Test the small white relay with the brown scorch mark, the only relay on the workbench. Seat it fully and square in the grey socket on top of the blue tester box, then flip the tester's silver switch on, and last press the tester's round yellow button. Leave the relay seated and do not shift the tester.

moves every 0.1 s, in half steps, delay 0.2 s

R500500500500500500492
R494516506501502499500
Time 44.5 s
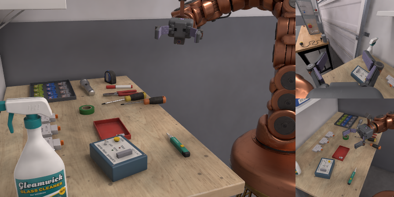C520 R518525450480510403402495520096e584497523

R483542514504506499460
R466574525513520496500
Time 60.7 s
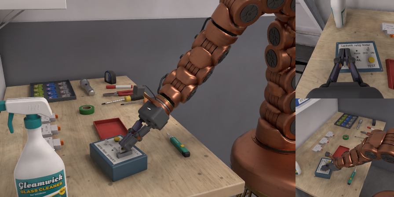C520 R485593425433560455444500583004e557504446

hold
R501502501
R500506500
R500510500e491502508
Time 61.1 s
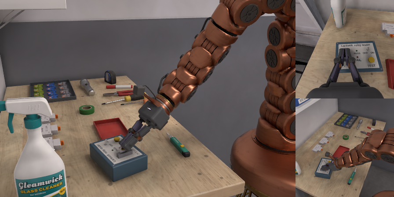C520 R485593425433560455444500583004e557504446

R500512500e487500521
R500516500e483498534
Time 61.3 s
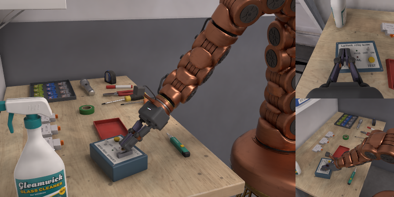C520 R485593425433560455444500583004e557504445

R500518500e480500539
R500518500501500496500e483502528
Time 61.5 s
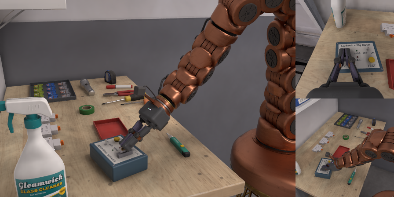C520 R485593425433559455444500583004e555503449

hold
hold
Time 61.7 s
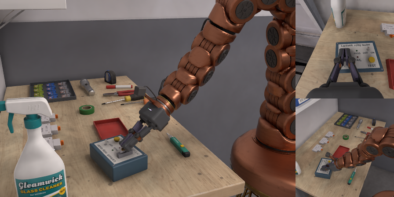C520 R485593425432558455445500583004e555503451

R500512500
R500506500e500500492
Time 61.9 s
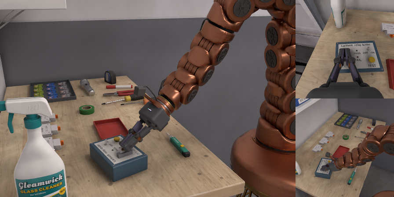C520 R485593425433559455445500583004e554503453

R500504500e502500484
R500502500501500499510e503500483
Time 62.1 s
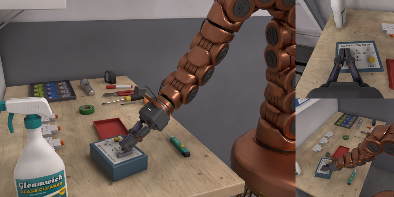C520 R485593425433559455445500583004e555503453

Re502502490
hold
